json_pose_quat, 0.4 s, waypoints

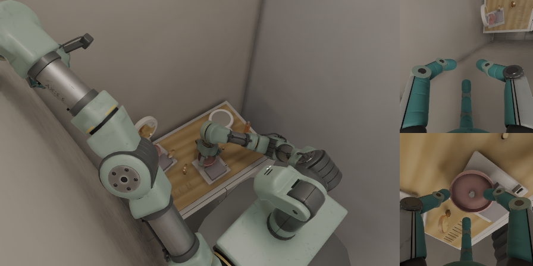R 458 -178 86, 13 4 -99, -99 12 -12, 64, tips 0 -39 147, 35 20 146, -35 21 147. L 585 154 772, 41 -20 -89, -89 -30 -34, 40, tips 0 28 147, 24 -14 146, -24 -14 147. Base. Camera 36 236 1265, 38 -35 -86, -69 -72 -2
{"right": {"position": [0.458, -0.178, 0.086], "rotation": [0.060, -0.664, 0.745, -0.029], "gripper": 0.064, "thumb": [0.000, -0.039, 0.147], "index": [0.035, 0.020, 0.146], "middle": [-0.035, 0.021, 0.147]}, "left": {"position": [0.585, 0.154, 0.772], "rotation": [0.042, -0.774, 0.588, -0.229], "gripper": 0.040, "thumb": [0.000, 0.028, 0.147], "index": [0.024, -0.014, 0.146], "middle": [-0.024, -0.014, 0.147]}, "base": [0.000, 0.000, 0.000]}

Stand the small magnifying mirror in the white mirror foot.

{"right": {"position": [0.464, -0.146, 0.100], "rotation": [0.179, -0.721, 0.658, -0.125], "gripper": 0.037, "thumb": [0.000, -0.026, 0.147], "index": [0.025, 0.014, 0.146], "middle": [-0.023, 0.014, 0.147]}, "left": {"position": [0.584, 0.154, 0.772], "rotation": [0.042, -0.774, 0.589, -0.229], "middle": [-0.024, -0.014, 0.146]}}
